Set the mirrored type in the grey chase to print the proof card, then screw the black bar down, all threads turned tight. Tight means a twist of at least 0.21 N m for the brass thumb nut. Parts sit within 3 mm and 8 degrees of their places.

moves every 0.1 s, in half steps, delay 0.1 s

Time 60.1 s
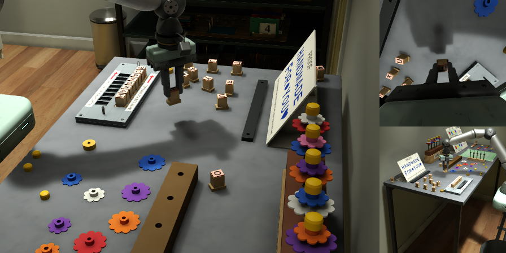C533 R483648520500600500405500470023e395563511

R455498517501606502500
R455498517501606502500
R454500516500606500500
R452500517498606501500
R455500517501606502500
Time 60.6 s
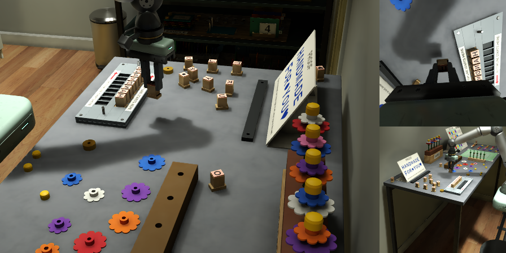C533 R470647525501600500424501565023e385555521

R455500517501606502500
R454500516500606500500
R452500517500606500500
R454500516500606500500
R454498516501606502500
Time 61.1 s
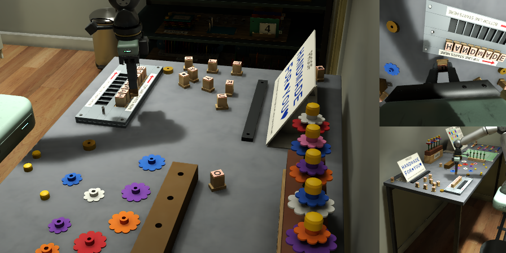C533 R457647530501600500515500599023e374550528

R455498517501606502500
R454500516500606500500
R454502516500606500500
R454500516501604502500
R458504515501598502500
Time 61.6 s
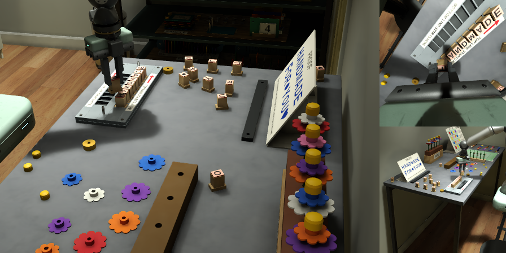C533 R445647534500600500592500539023e363547531

R463508514500588500500
R471510512500566500500
R481510508500542500500
R492508503500522500500
R498502501500508500500
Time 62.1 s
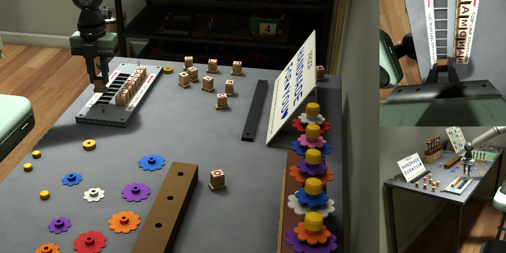C533 R437649537500600500597500477023e358546532

hold
R500500500
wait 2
R500518500
R498534501
R498538501
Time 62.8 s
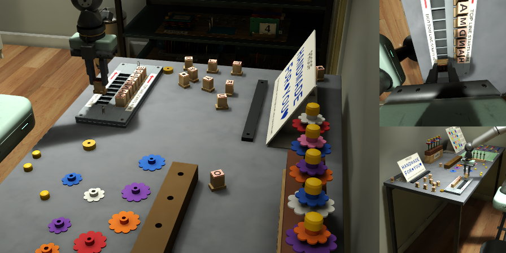C533 R437652537500600500597500476023e360546532

R500534500
R500528500
R500522500
R500512500
R500506500
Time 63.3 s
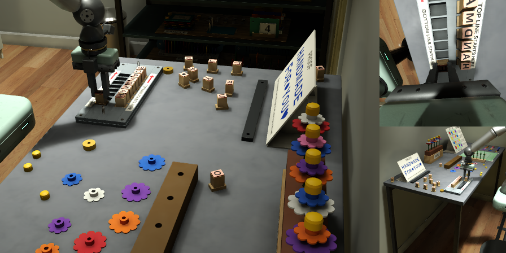C533 R436660537501600500597500476023e364547532

hold
hold
R500502500500502500514
hold
hold
hold
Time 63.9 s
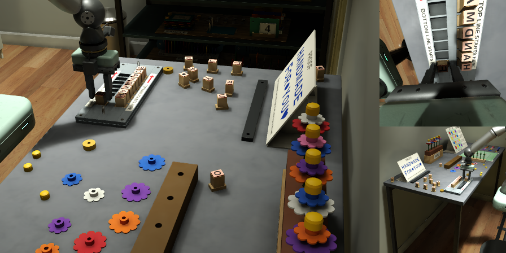C533 R437661537500600500597500475037e364547532

R500492500
R500478500
R505472504500498500500
R513476513
R532484531500496500500
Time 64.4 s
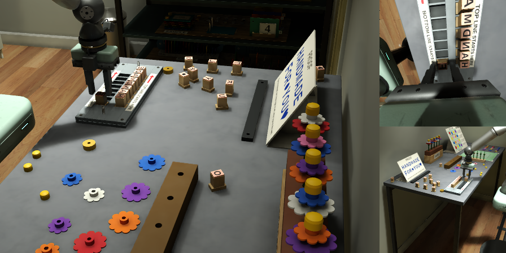C533 R437656538500600500597500476037e362547532

R554490554500494500500
R574494572500492500500
R581496579500490500500
R584498582500490500500
R584500582500492500500
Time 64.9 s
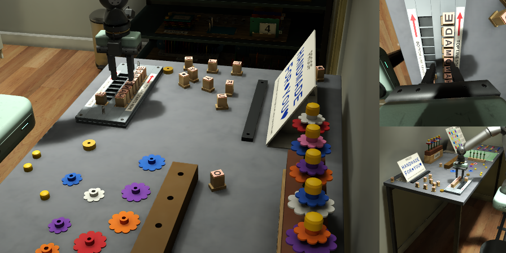C533 R455654555500600500599500483037e380552537

R584502582500492500500
R582502583502490499500e579548527
R583500585502490499500
R584500582502492499500
R581504579499492498500
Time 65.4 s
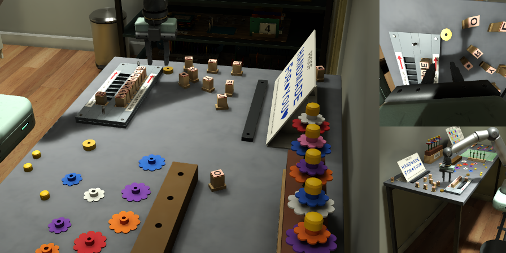C533 R476654576499600500600501491037e398563544

R576508572499492498500
R561512559502492499500
R542514541502494499500
R526510523
R511506511
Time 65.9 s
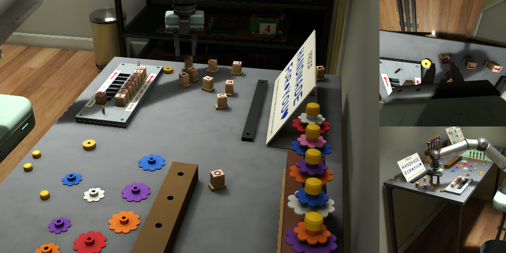C533 R494657594499600500600501498037e415583556

hold
R500500500
hold
hold
hold
R499520498500498500500
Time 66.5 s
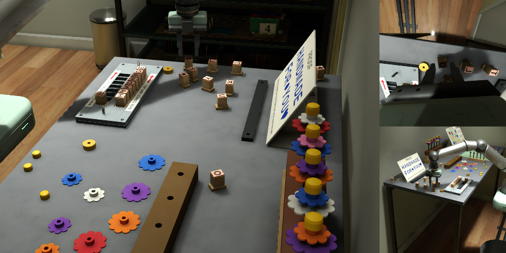C533 R495657595500600500600500498037e415583556

R499538498
R499530498
R500510500
hold
R500500500500500500463
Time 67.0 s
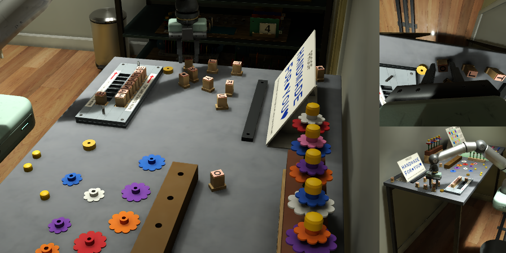C533 R495663595500600500600500499037e416584556

hold
hold
hold
R500498500
R500484500
R499466498
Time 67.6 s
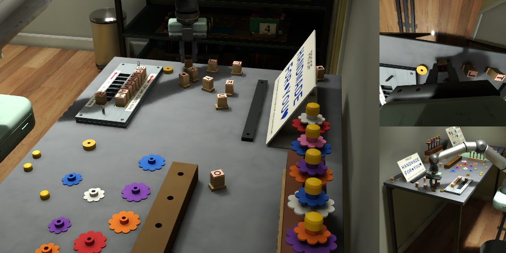C533 R495662595500600500600500498023e416584556

R492450493
R481444482500502500500
R458448462500506500500
R437462442500508500500
R423476430500508500500
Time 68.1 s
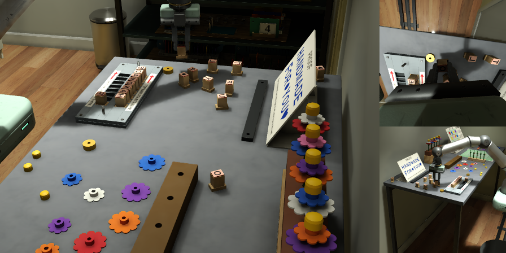C533 R486648587501600500600499495023e405571550

R420490426498510501500e426432451
R420496426498510501500
R420500426501510502500
R417500425501510502500
R418500427498510501500
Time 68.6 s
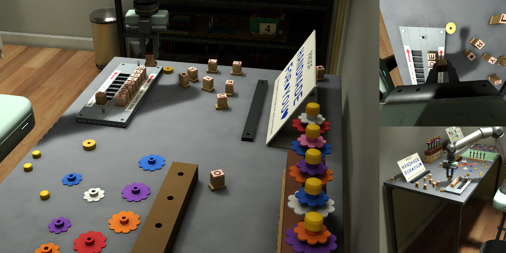C533 R464647566501600500599500485023e384554539

R419500428498508501500
R421500427500508500500
R426504431501510502500
R433508440500508503500
R450510455498506501500
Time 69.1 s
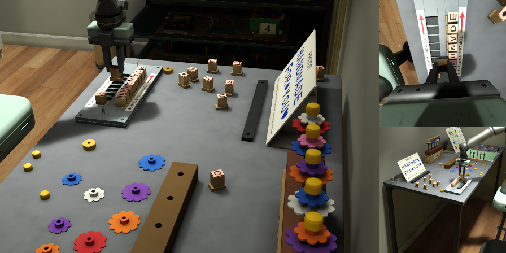C533 R443648547500600500597500477023e363547534

R468510469
R483508485
hold
hold
hold
hold
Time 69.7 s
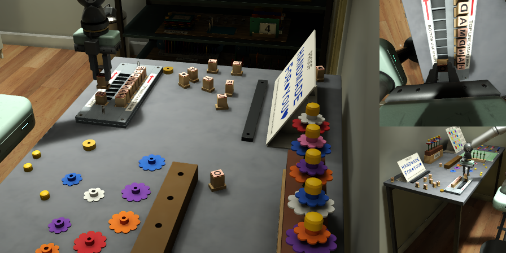C533 R438649543500600500597500476023e360546533

R500518500
R500534500
R500538500
R500534500
R500528500
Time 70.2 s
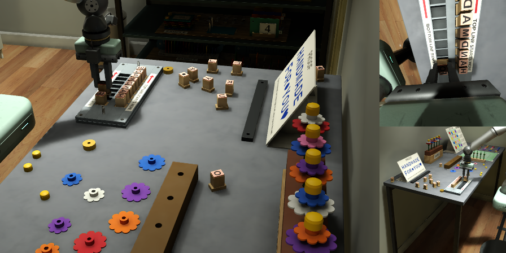C533 R438657543500600500597500476023e364547533

R501520502
R500512500
R500508500
hold
hold
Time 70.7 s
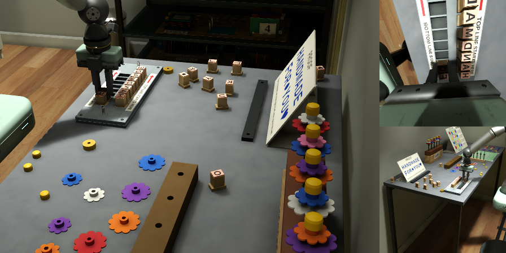C533 R438660543500600500597500476023e366548533

R500502500500502500514
hold
R500500500500500500500
hold
R500492500
R500478500
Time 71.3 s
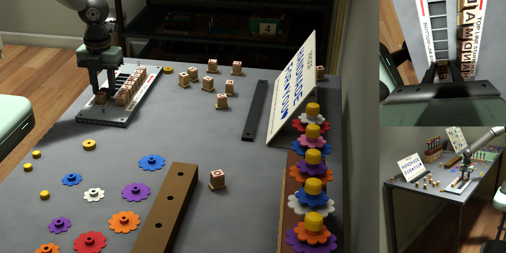C533 R438660543500600500597500475037e366548533

R505472504500502500500
R516478508500504500500
R539486521500510500500
R567490537500520500500
R589492550500526500500
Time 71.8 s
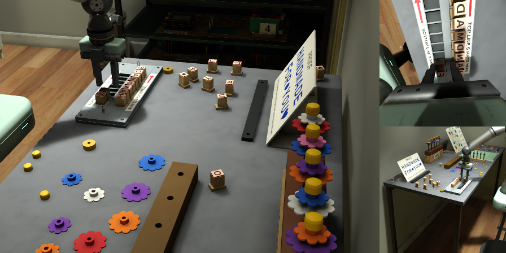C533 R444655546500600500595500470037e370549534

R600496554500528500500
R600500554500530500500
R601500556500530500500
R601500556500528500500
R603502554500528497500
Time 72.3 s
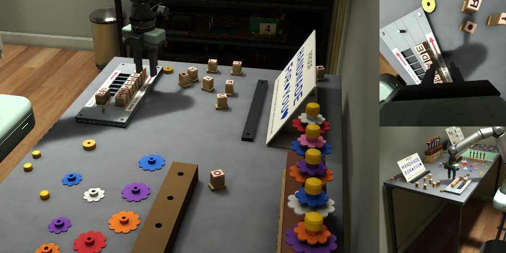C533 R469654560499600500585500447037e389557539

R599504552500528497500
R591508549502526499500
R573512539502522499500
R552514528499516498500
R528510516499508498500
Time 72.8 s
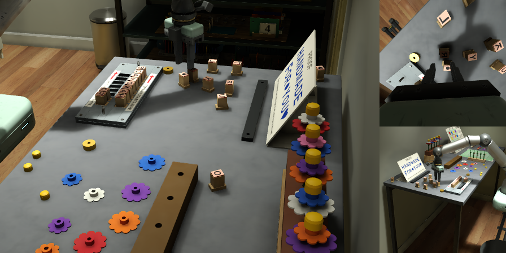C533 R495656574499600500568500426037e412577550

R513508507
hold
hold
hold
hold
R500520500
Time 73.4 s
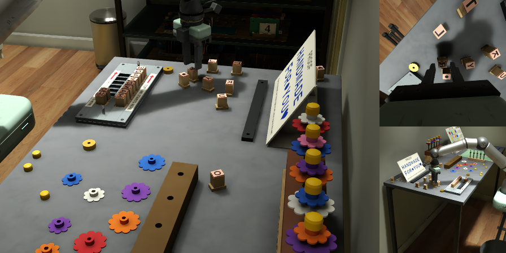C533 R498657576500600500566500425037e413579551

R500538500
R500530500
R500510500
hold
R502500499500500500463
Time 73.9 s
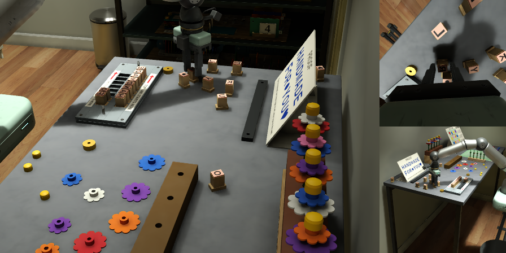C533 R498663576500600500566500425037e414580551

hold
R500500500
hold
R500496500
R500482500
R497466500
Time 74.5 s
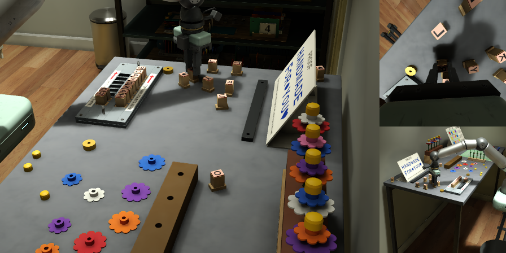C533 R498662576500600500566500425023e414580551

R489452496500496500500
R476444488500492500500e474466480
R449450476500486500500
R422460464501478502500
R407476458501472502500
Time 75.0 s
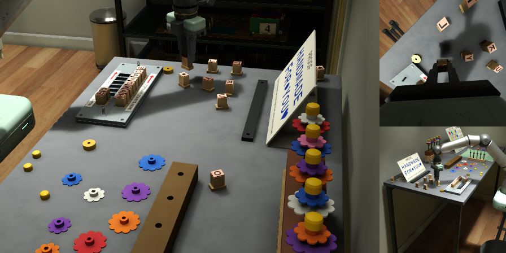C533 R490649572500600500572500431023e403567545

R402490455498472501500
R399496454498472501500
R400498456500470500500
R402500455501470502500
R402502455500472503500
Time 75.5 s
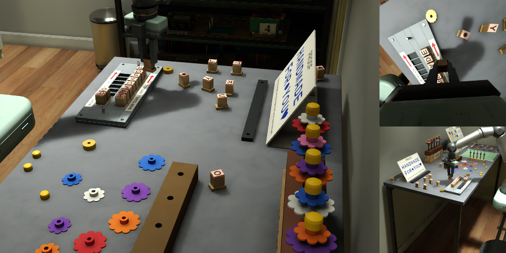C533 R465647561501600500587499451023e384554538

R409504457498474501500
R418508462500476500500
R441510473501482502500
R461510482500488503500
R480508490498494501500
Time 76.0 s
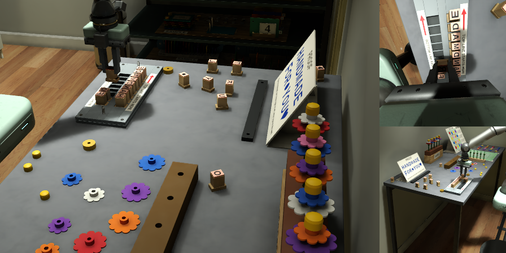C533 R441649550500600500597500474023e362547534

hold
hold
hold
R500500500
hold
hold
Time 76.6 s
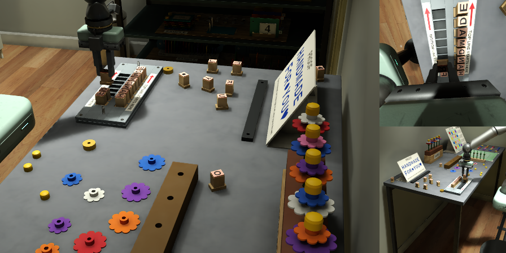C533 R439649549500600500597500476023e362547534

R501518502
R501534502
R501538502
R500534500
R500528500
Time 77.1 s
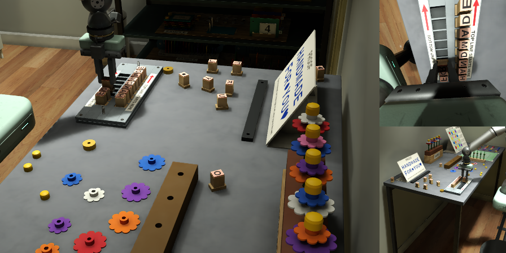C533 R440656549500600500597500476023e365547534

R500522500
R500512500
R500506500
hold
hold
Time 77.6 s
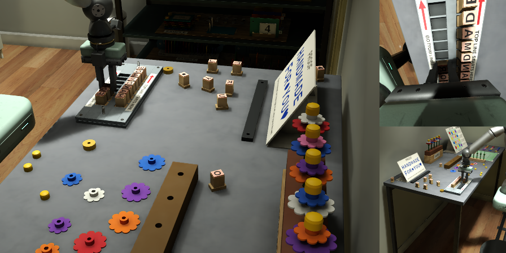C533 R440660549500600500597500476023e368548534

R500502500500500500514
hold
hold
hold
R500496500
R500484500
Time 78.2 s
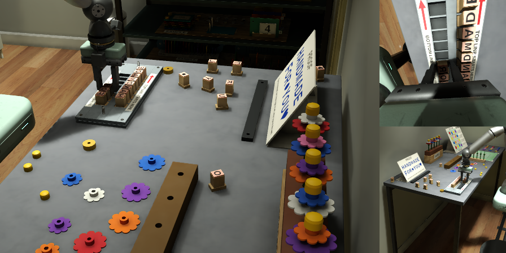C533 R440660549500600500597500476037e368548534

R501474502
R511474504500504500500
R527480509500510500500
R556488520500522500500
R583492529500534500500
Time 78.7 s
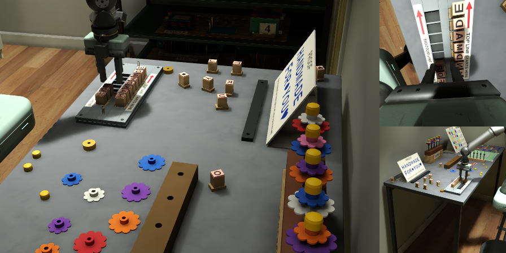C533 R446654551500600500594500467037e371549535

R601496536500540500500
R608498538500542500500
R609500537500544500500
R608502538500544500500
R601506536500540497500
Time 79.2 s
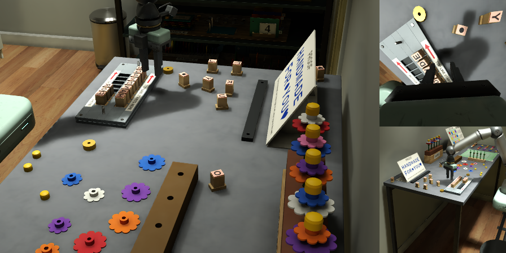C533 R473654560499600500576500435037e390558540

R590510531500534497500
R567512521500526500500
R544514514500518500500
R522510508
R508504504500502497500
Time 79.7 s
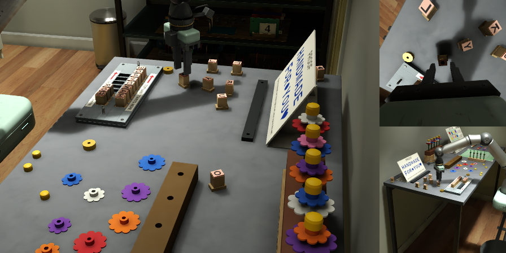C533 R491657567499600500557500418037e407571547

R500502500
hold
hold
hold
R500520500
R500536500
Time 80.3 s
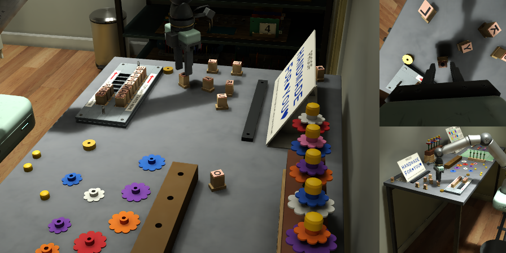C533 R492657567500600500557500418037e407572547

R500528500
R499510498500500500463
hold
R500500500
hold
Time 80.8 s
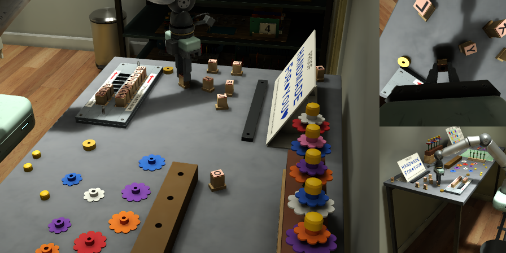C533 R491663567500600500557500418023e409573547

R500498500
R500484500
R497466500
R489450499500496500500
R475444494500490500500e471470482
R446450486500478500500
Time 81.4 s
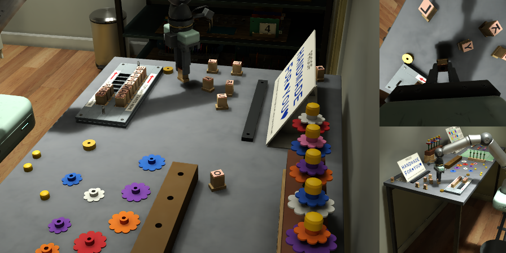C533 R490654567500600500559500419023e404568545

R417460478500466500500
R400476476501460502500
R395490475500458503500
R396498474498458501500
R395500475500456500500
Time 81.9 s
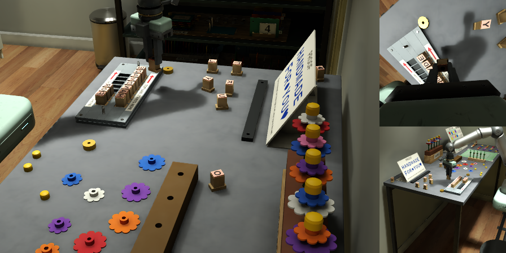C533 R466647561500600500583500444023e382553538

R402504475500460500500
R414506478500466503500
R435510485500474503500
R457510490498482501500
R481508495500492500500
